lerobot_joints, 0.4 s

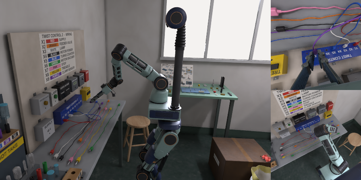R joints -13 51 -50 123 -56 -65 45, 588 -138 130, 75 18 -64, -23 97 1, 15. Torso joints 381. Base. Camera 44 1430 744, 11 -95 -30, -99 -12 2
{"j1.pos": -13.1, "j2.pos": 50.5, "j3.pos": -49.5, "j4.pos": 122.8, "j5.pos": -56.5, "j6.pos": -64.7, "j7.pos": 45.5, "grip.pos": 11, "t1.pos": 381.5, "forward.pos": 0.0, "left.pos": 0.0, "turn_left.pos": 0.0}

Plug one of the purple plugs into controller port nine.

{"j1.pos": -13.3, "j2.pos": 56.2, "j3.pos": -46.2, "j4.pos": 118.2, "j5.pos": -44.4, "j6.pos": -57.2, "j7.pos": 49.4, "grip.pos": 0, "t1.pos": 381.2, "forward.pos": 0.1, "left.pos": 0.0, "turn_left.pos": 0.0}
